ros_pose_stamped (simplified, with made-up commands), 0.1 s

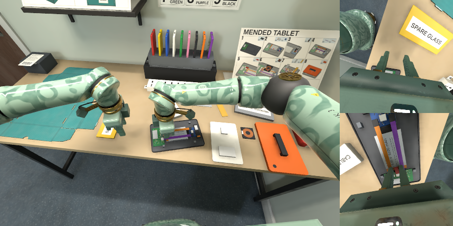R 456 -13 24, 0 0 -100, -100 -7 0, 16. L 465 149 71, 1 -1 -100, 100 6 1, 40. Base. Head -4 52. Camera 154 -6 535, 62 -5 -78, -7 -100 0
right_pose: {position: {x: 0.4562, y: -0.0129, z: 0.0243}, orientation: {x: -0.732, y: 0.682, z: -0.003, w: 0.000}}
right_gripper: {position: 0.0157}
left_pose: {position: {x: 0.4654, y: 0.1492, z: 0.0706}, orientation: {x: 0.685, y: 0.729, z: 0.000, w: 0.006}}
left_gripper: {position: 0.0398}
base: {forward: 0.0000, left: 0.0000, turn_left: 0.000}
head: {pan: -0.074, tilt: 0.899}

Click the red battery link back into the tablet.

right_pose: {position: {x: 0.4557, y: -0.0127, z: 0.0268}, orientation: {x: -0.732, y: 0.682, z: -0.003, w: 0.001}}
right_gripper: {position: 0.0237}
head: {pan: -0.073, tilt: 0.900}
